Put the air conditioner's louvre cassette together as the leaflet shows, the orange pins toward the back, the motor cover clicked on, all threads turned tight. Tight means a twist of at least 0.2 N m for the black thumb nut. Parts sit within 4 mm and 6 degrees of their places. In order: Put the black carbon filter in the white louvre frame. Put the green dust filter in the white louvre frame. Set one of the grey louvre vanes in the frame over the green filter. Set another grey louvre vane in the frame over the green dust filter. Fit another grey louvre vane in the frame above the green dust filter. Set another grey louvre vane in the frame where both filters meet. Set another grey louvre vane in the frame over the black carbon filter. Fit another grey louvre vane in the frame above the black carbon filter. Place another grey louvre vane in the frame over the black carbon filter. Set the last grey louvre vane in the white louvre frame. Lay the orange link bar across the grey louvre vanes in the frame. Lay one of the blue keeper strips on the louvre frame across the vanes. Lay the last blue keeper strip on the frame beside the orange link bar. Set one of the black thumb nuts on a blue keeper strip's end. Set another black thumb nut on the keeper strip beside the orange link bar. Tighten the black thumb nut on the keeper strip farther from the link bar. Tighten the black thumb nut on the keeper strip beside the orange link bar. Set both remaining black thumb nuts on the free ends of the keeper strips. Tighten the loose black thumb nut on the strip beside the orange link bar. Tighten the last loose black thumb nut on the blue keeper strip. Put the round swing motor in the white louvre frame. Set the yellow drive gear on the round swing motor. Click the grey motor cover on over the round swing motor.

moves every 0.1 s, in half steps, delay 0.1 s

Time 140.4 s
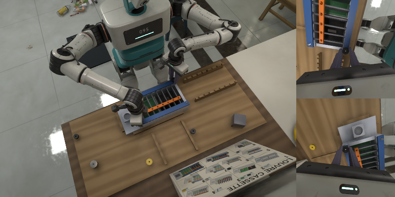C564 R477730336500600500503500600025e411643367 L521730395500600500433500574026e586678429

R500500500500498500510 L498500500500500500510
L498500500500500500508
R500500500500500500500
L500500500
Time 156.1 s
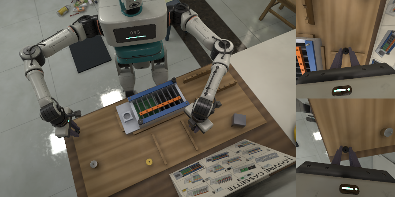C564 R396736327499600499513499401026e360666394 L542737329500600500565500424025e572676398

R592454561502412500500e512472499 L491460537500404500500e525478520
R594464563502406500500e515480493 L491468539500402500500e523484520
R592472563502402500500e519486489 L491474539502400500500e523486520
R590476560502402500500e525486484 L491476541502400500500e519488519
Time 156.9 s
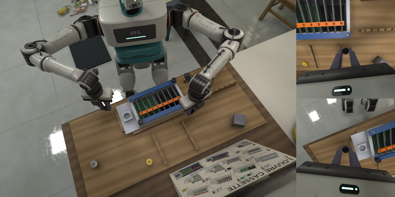C564 R436722354500600499600500499026e369658390 L538724347501600500582499557025e581668406

R598494565502416500500 L488486553502404500500
R594500563500428498500 L486490557502408500500
R573512549500448498500 L489502547500426500500
R544526529502472498500 L494518532500454500500
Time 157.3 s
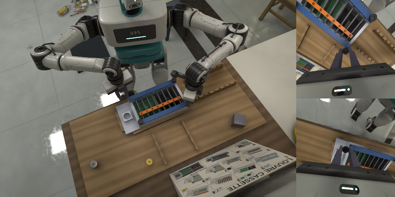C564 R457721368499600499583501556026e382656383 L536722359501600500526500596025e586666412

R519526511502488498500 L497522516502478500500
L498512504502492500500
R500502500
Re500492502 L500500500
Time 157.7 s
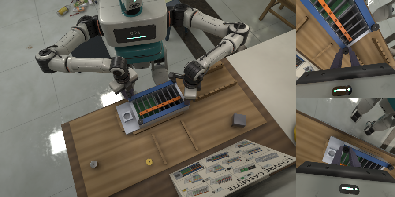C564 R461725370500600500578500563026e387658380 L535725362501600501511499599025e588667413

hold
hold
hold
R502502498 L500506498
R506506496 L500512496
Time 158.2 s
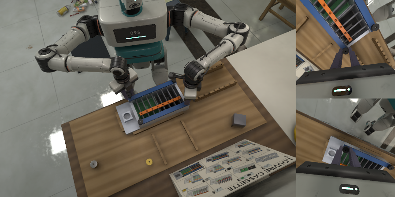C564 R461725370500600500578500563026e387657381 L535725362501600501511499599025e588667413

R504514498 L500516496
R502518500 L500518498
R500516500 L500514500
R500512500 L500512502
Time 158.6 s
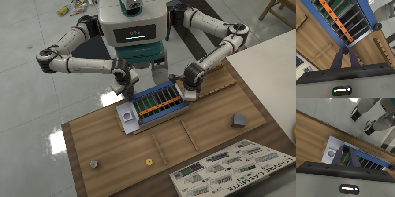C564 R462728370500600500578500563026e388658380 L535728361501600500511500599025e588668413

R500506500 L500506500
hold
hold
R500502500500548500500 L500502500500548500500
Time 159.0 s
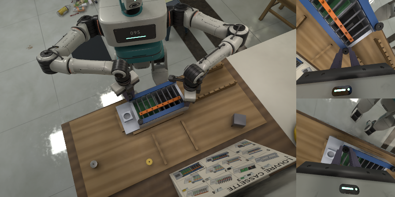C564 R462729370500600500578500563026e388659380 L535729361501600500511500599025e588669413

R500502500500596500500 L500502500500596500500e502502502
R500502500500612500500e504480506 L500502500500614500500
R500502498500614500500 L500502500500616500500
R500502498500616500500 L500502500500616500500
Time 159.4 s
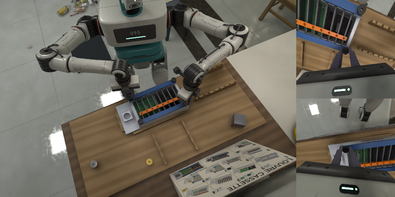C564 R462729370500600500600500501026e388656381 L535729361501600500571500571025e588669413

R500502498500616500500e503476508 L500502498500614500500
R500502498500614500500 L500502498500614500500e502500502
R500502498500614500500 L498502498500616500500
R498502498500616500500 L498502498500616500500
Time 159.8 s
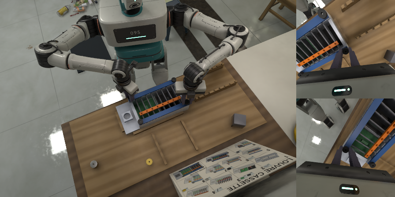C564 R462729370500600500565500424026e389652382 L535729361501600499600499492025e589671413

R498502498500616500500 L498502498500614500500
R498502498500614500500e509472511 L498502498500614500500e500504500
R498502500500614500500 L498502498500616500500
R498502500500616500500 L496502500500616500500
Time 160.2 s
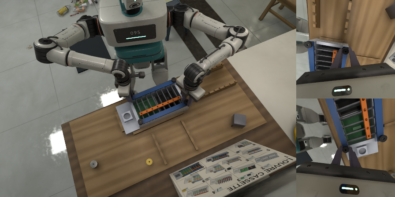C564 R462729370500600500484500401026e390647384 L535729361500600499558499419025e589672413

R498502500500616502500e513472513 L496502500500614500500
R498502500500614500500 L496502500500614500500e500502500
R498502500500614500500 L496502500500616502500
R498502500500614500500 L496502500500616502500
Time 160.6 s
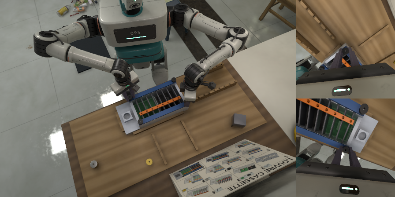C564 R462729370500600500415500448026e392641387 L535729361500600499476499403025e589673413

R498502500500614500500e521466518 L496502502500616500500e500504498
R498502502502614500500 L496502502500616500500
R500502502500616500500 L498502502500616500500
R500502502500616500500 L498502500500614500500e498502498
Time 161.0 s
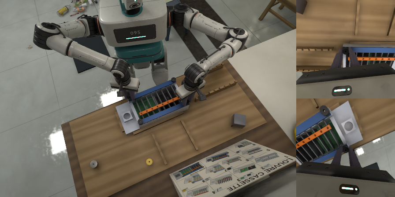C564 R462729370500600500405500531026e395634391 L535729361499600500410499456025e589674413

R500502502500614500500 L498502500500614500500
R500502502502614500500e534464526 L498502500500616500500
R500502502502606500500 L500502502500608500500
R500502502500566500500 L500502502500568500500
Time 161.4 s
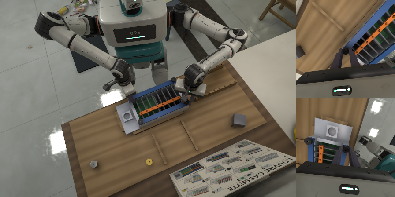C564 R462730370500600500462500593026e401626396 L535729361499600500408499539025e589675412

R500502502500524500500
hold
hold
hold
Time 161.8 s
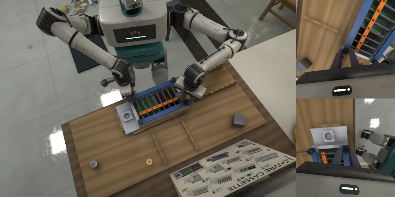C564 R462730370500600500482500598026e403624398 L535729361499600500418500557025e589676412

R500500500500500500500
hold
hold
hold
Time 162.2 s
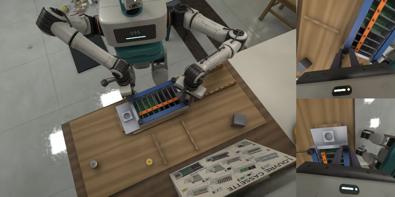C564 R462730370500600500482500598026e403624398 L535729361499600500418499557025e589676412

R500500500500498500510 L500502500502500500510
R500500500500500500509 L500502500502500500509
R500500500500500500500
hold
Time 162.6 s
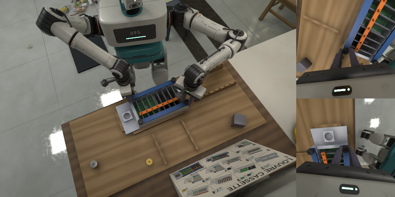C564 R462730370500600500482500598036e403624398 L535729361499600501418499557025e588676412

hold
hold
R500500500500496500500 L500500500500496500500
R500500500500460500500 L500500500500462500500
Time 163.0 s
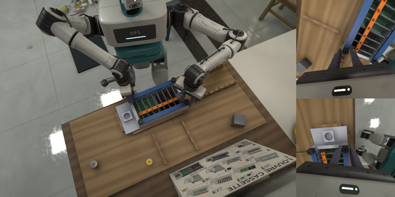C564 R462729370500600500481500598035e403624398 L535730361499600501417499556034e588676412

R500502500500416502500 L500500500500418500500
R500502500500394502500 L498500500500394500500
R500500500500390500500 L498500500500388500500e504492504
R500500500500388500500 L500500500500388500500
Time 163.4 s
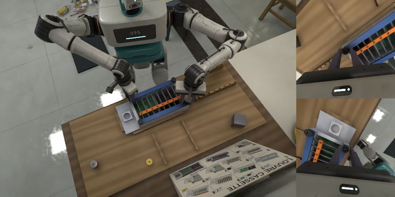C564 R462730370500600500427500569035e400628394 L535730361499600500400499498034e589676412

R500500500500388500500 L500500498500388500500
R500502500500388500500 L500502498500388500500
R500500498500388500500 L500500498500388500500e498490500
R500500500500388500500e485530487 L500498500500388500500
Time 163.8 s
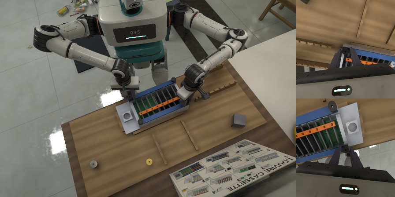C564 R462730370500600500400500491035e394635389 L535730361498600499435499424034e589675413

R500500500500390500500 L502498500502388500500
R500500500500388500500 L500500500502388500500
R500500498500388500500 L500502500500388500500
R500500498500388500500e493524489 L500500500500388498500
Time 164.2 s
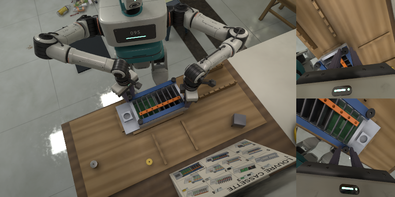C564 R462730370500600499441500419035e391642386 L535730361499600499514499401034e589674413

R500500500500388500500 L502500500500388500500
R500500500500388500500 L500500500500388500500e498490500
R502502500502390500500 L500500500502388500500
R500500500500388502500e499518492 L500500500500388500500
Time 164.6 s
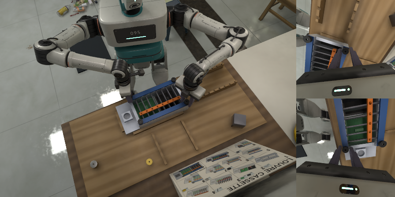C564 R462730370500600500521500402035e389648384 L535730361500600499583499445034e589673413

R500500502500388502500 L502500500500388500500
R502500502500388500500 L502500500500388500500
R500502500500388500500e496520494 L500500500500388500500e500494500
R500500500500388500500 L500500500500388500500
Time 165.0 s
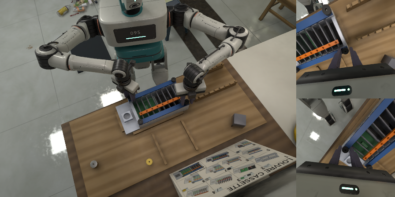C564 R462730370500600500587500451035e388653382 L535730361501600500597499526034e589672413

R500498500500388500500 L500500502500388500500
R500500500500388500500e498518494 L500500502500388502500e500492502
R500502500500388502500 L498500500500388502500
R500502502500388502500 L500500500500388500500
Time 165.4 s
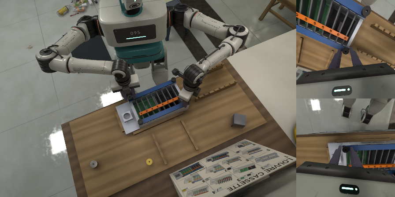C564 R462730370500600500595500533035e388657380 L535729361500600500545500589034e589670413

R500500500500392500486e500514496 L500502500500392500486
R500500500500426500500 L500500500500426500500
R500500500500470500500 L500498502500470500500
hold
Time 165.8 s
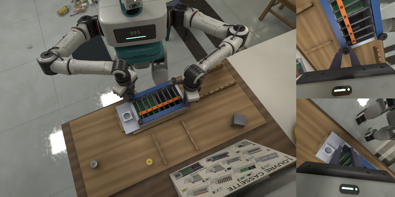C564 R462730370500600500556500583035e387660379 L535730361500600501482499598026e589670413

hold
hold
R500500502500504500500 L500500500500504500500
R500500502500538500500 L500500500500538500500
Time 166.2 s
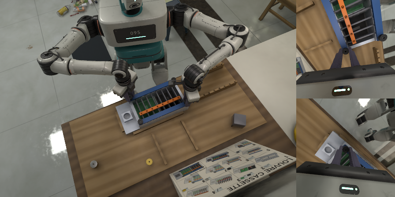C564 R462730370500600500556500583026e388660379 L535730361500600501482499598025e589670413

R500500502500582500500 L500500500500582500500e500500500
R500500500500606500500 L500500500500606500500
R500500500500612500500e504478506 L500500500500612500500
R500500500500612500500 L500500498500612500500
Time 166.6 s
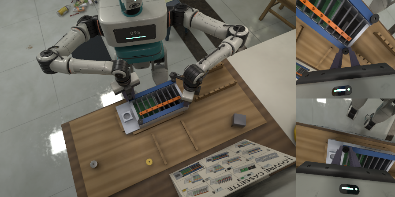C564 R462730370500600500593500536026e388659380 L535730361501600500542499591025e589670413

R502500500500612500500 L500500498500612500500e500500500
R502500500500612500500 L500500498500612500500
R502500500500612500500 L500500500500612500500
R500500500500612500500e503476508 L500500500500612500500
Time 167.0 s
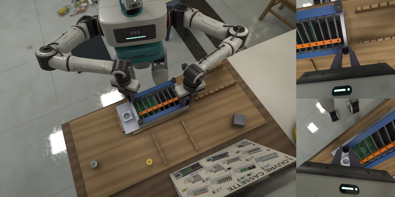C564 R462730370500600500589500454026e388654381 L535730361501600500596499529025e589671413

R500500500500612500500 L500500500500612500500
R500500500500612500500 L498500500500612500500
R502500500500612500500e505474510 L498500500500612500500e502502502
R502500500500612500500 L498500500500612500500
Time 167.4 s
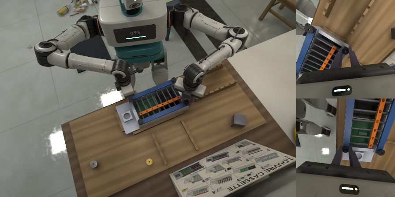C564 R462730370500600500524500403026e389650383 L535730361500600499585499448025e589673413

R502500500500612500500 L498500500500612500500
R500500498498612500500 L498500500500612500500e500500500
R500500498498612500500 L498500500500612500500
R500500498498612500500e511468515 L498500500500614500500
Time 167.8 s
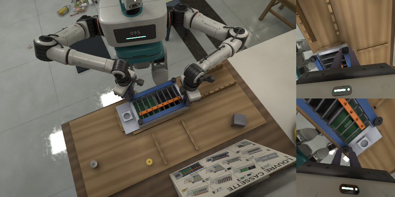C564 R462730370500600500443500418026e391644385 L535730361500600499518499402025e589674413

R500500498498610500500 L498500500500610500500
R500500498498574500500 L498500500500574500500
R500500498500530500500 L498500500500530500500
hold
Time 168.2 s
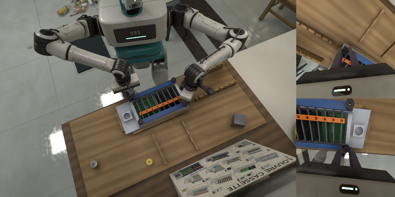C564 R462730370500600500405500468026e393639388 L535730361499600499455499411025e589675413

hold
R500500498498546500500 L498500500500546500500
R500500498498592500500e515470517 L498500502502594500500
R500500500500610500500 L498500502502610500500
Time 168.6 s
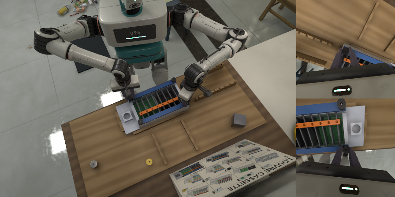C564 R462730370500600500400500493026e393638388 L535730361499600499434499425025e589675413

R500500500500612500500 L498500502500612500500e500498500
R500500500500612500500 L498500500500612500500
R500500500500612500500 L498500502500612500500
R500500500500612500500 L498500502500612500500
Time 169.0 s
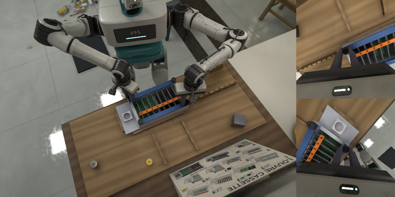C564 R462730370500600500428500570026e397631392 L535730361499600500400499499025e589675413

R500500500500604502500e532466528 L500500502500604500500e498500500
R500500500500564502500 L500500500500566500500
R500500500500522500500 L498500500500524500500
R498500502500504500500
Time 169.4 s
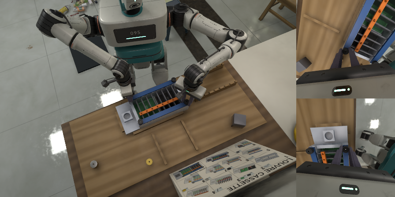C564 R462730370500600500480500598026e403625397 L535730361500600500417500556025e589676412

hold
hold
R500500502500498500510 L500500500500500500510
R500500502500498500509 L500500500500500500509
hold
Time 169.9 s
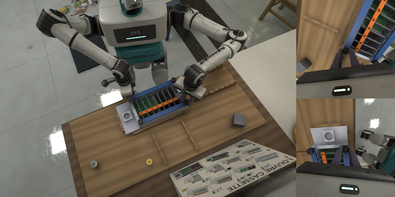C564 R462730370500600500481500598026e403625397 L535730361500600500418499557025e589676412

R500500500500500500500
hold
L500500500
R498500500500492500500 L500500500500492500500
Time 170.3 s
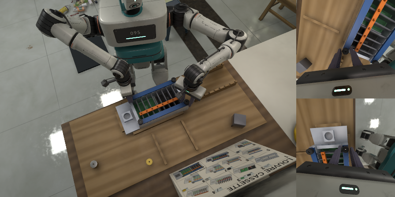C564 R462730370500600500481500598036e403625397 L535730361500600500418500557034e589676412

R498500502500452500500 L500500500500452500500
R500500502500410500500 L500500500500410500500
R500500498500392500500 L500500500500392500500e504494504
R500500498500390500500 L500500500500390500500
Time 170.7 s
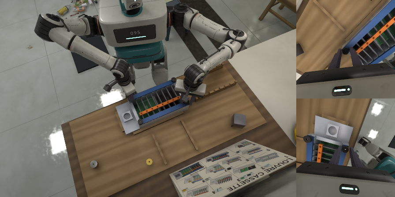C564 R462730370500600500440500580035e400628395 L535730361499600500401499515034e589676412

R500500500500390500500 L498500500500388500500
R500502500500388500500 L498500500500388500500
R500500500500388500500 L500500498500388500500e500490502
R500500500500388500500e485528487 L500500498500388500500
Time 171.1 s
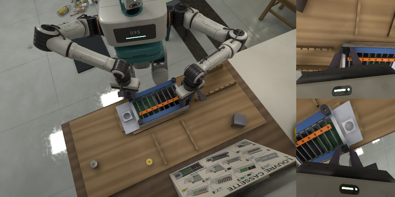C564 R462730370500600500400500508035e395635390 L535730361499600500423499436034e589676413

R500500498500388500500 L500498500500388500500
R500500498500388500500 L500500500500388500500
R500502500500388500500 L502502500500388500500
R500500500500388500500e491524489 L502500500500388500500
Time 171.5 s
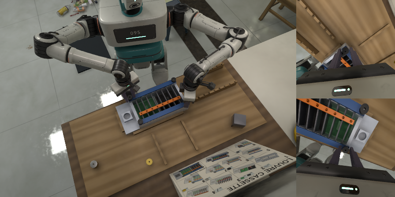C564 R462730370500600500428500431035e392642386 L535730361500600499497499400034e589674413

R500500500500390500500 L500500500500388500500
R500500500500390500500 L500500500500388502500
R500500500500388500500 L500500498500388502500e498490500
R500500500500388500500e497520492 L502500500502388500500
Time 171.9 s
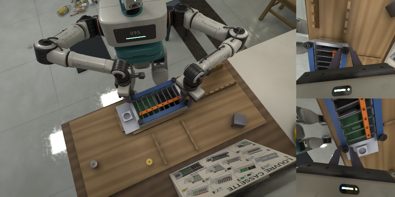C564 R462730370500600500504500400035e389648384 L535730361500600499573499431034e589674413

R500500500500388500500 L500498500500388500500
R500500500500388502500 L500500500500388500500
R502502502500388500500e501520492 L502500500500388500500
R502500500500388500500 L502500500500388500500
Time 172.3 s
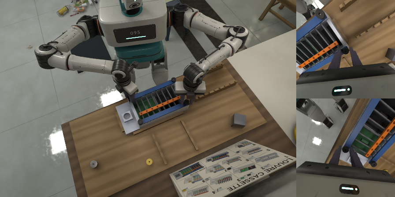C564 R462730370500600500577500437035e388653382 L535730361500600499600500509034e589672413

R500500500500388500500 L500500502500388500500
R500500500500388500500 L500500502500388500500e500490502
R500500500500388500500e500514496 L500500500500388500500
R500500502500388502500 L498500500500388502500
